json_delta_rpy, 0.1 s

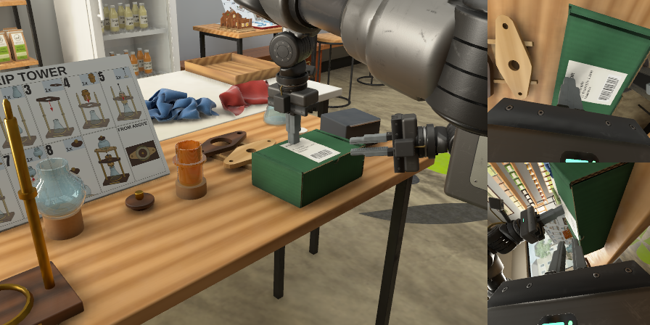R 429 -77 109, 84 51 -18, -21 0 -98, 13. L 576 -45 94, 0 -9 -100, -100 -2 0, 0. Base. Camera -74 674 476, 68 -60 -42, -66 -75 -1

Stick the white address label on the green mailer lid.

{"right": {"position": {"x": -1.8, "y": -1.3, "z": -8.7}}}
